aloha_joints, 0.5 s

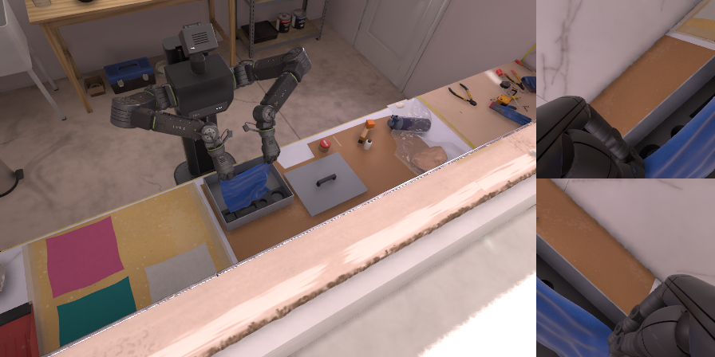R joints 131 31 -120 108 85 -58 76, 537 -77 191, 0 5 -100, 100 7 1, 0, tips 13 37 105, 18 41 105, 7 43 108, -10 38 102, -24 40 92. L joints 133 34 -122 109 86 -57 75, 536 94 191, 0 -5 -100, -100 6 0, 0, tips 13 -33 105, 18 -38 104, 5 -40 106, -11 -38 102, -24 -40 92. Torso joints 647. Base. Camera 1214 -343 1248, -47 31 -83, 47 88 7
[2.319, 0.586, -2.137, 1.910, 1.495, -0.987, 1.301, 0.00, 0.013, -0.033, 0.105, 0.018, -0.038, 0.104, 0.005, -0.040, 0.106, -0.011, -0.038, 0.102, -0.024, -0.040, 0.092, 2.287, 0.550, -2.096, 1.890, 1.483, -1.009, 1.320, 0.00, 0.013, 0.037, 0.105, 0.018, 0.041, 0.105, 0.007, 0.043, 0.108, -0.010, 0.038, 0.102, -0.024, 0.040, 0.092, 0.647, 0.000, 0.000, 0.000]

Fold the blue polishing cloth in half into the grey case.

[2.317, 0.619, -2.171, 2.069, 1.377, -0.981, 1.460, 0.00, 0.015, -0.057, 0.093, 0.016, -0.028, 0.099, 0.004, -0.031, 0.102, -0.011, -0.039, 0.102, -0.023, -0.039, 0.092, 2.296, 0.572, -2.143, 2.047, 1.378, -0.991, 1.482, 0.00, 0.016, 0.063, 0.093, 0.016, 0.027, 0.099, 0.005, 0.032, 0.101, -0.010, 0.039, 0.102, -0.024, 0.040, 0.092, 0.646, 0.000, 0.000, 0.000]
